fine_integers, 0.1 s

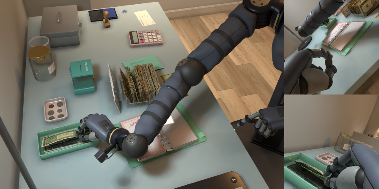R 667 -560 799, 15 -65 -74, -35 -74 58, 0, tips 14 39 125, 22 53 126, 4 52 126, -13 48 122, -28 49 109. L 391 -75 830, 13 -23 -97, -48 84 -26, 0, tips 33 -78 94, 28 -110 122, 5 -40 64, -10 -37 58, -22 -38 55. Camera 1076 -73 1566, -61 -38 -70, -52 85 -1
66694,-56011,79937,24106,-3710,3415,0,1354,3861,12540,2216,5272,12640,374,5244,12641,-1275,4784,12211,-2786,4946,10881,39097,-7454,82982,-7826,29476,-3916,0,3271,-7791,9448,2839,-10986,12157,526,-3990,6378,-1020,-3740,5834,-2221,-3790,5450

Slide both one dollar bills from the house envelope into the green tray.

66550,-56251,79974,24108,-3721,3407,1186,1505,3109,12433,2115,6371,12639,372,6351,12532,-1325,6372,12309,-2845,6436,10991,39092,-7477,82980,-7825,29475,-3913,0,3265,-7785,9446,2875,-11027,12142,523,-3988,6441,-1028,-3743,5830,-2168,-3723,5479
